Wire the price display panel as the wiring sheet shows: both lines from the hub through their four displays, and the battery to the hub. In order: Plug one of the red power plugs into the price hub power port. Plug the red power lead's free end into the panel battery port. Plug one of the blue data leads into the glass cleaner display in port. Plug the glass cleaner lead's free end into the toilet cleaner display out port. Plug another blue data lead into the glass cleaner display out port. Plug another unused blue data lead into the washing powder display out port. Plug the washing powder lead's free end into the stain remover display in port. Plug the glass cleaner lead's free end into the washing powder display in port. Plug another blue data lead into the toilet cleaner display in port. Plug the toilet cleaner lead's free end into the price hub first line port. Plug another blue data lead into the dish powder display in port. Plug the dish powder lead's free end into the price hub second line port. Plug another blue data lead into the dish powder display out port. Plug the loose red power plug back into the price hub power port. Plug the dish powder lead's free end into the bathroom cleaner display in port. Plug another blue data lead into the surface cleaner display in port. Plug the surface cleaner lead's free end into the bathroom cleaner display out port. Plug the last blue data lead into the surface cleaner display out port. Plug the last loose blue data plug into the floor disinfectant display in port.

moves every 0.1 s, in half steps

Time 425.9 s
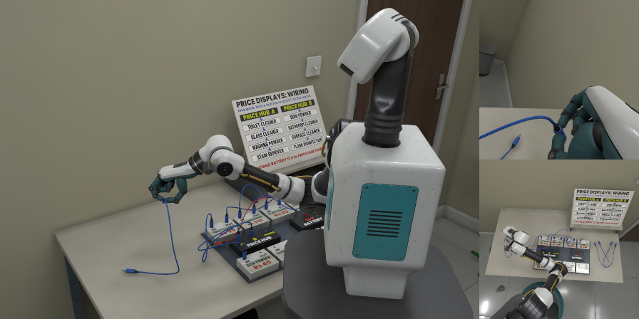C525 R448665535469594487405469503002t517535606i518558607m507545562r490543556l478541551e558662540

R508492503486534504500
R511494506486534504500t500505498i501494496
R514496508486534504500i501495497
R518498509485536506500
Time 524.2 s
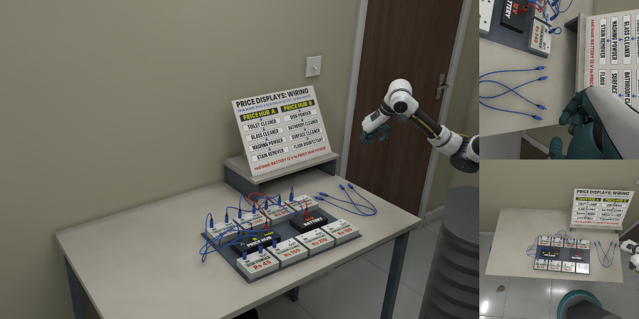C525 R628660640533589532406532510009t518529607i518564608m506543574r490540566l478540559e695654601

hold
hold
R498502499
R501514498e509510505
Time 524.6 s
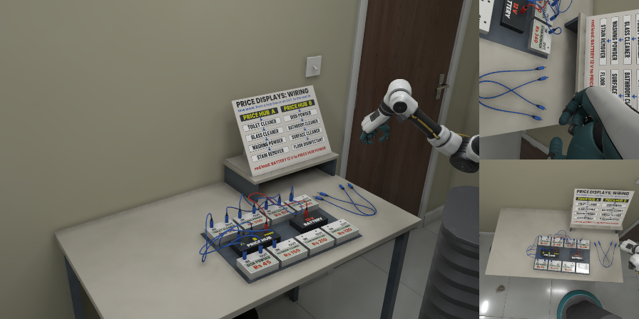C525 R628660640533589532406532510009t518529607i518564608m506543574r490540566l478540559e695654601

R500530497e508528506
R500548497e508544506
R498554499e509546505
R498548499e511542506
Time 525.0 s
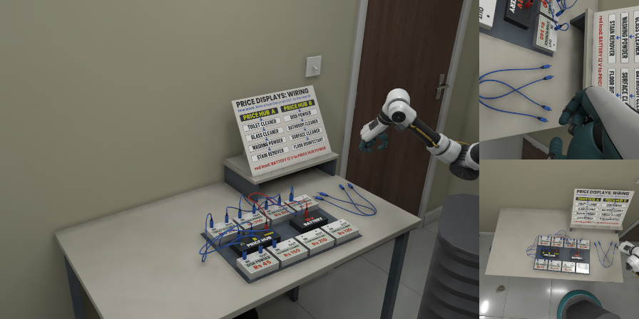C525 R628669640534589532406532510009t518529607i518564608m506543574r490540566l478540559e696662601

R498540496e508536509
R498536496e510534510
R500532497e510530513
R500520497e511522519
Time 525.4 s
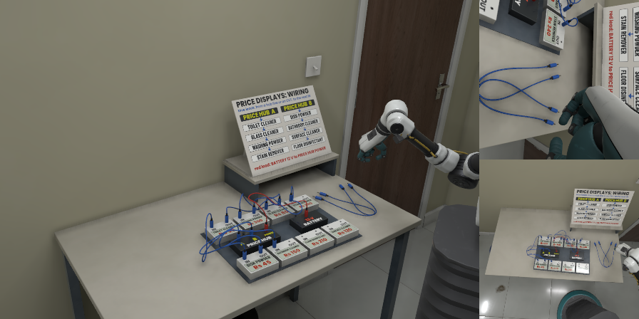C525 R628679640533589532406532510009t518529607i518564608m506543574r490540566l478540559e697671602

hold
hold
hold
hold
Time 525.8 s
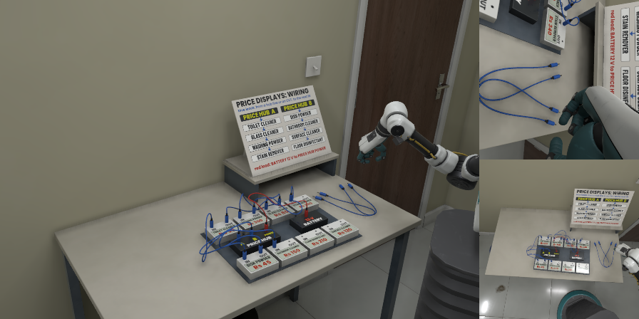C525 R628680640533589532406532510009t518529607i518564608m506543574r490540566l478540559e697672604

hold
R492506504497492500500
R481514511494484498500
R472522516491476498500
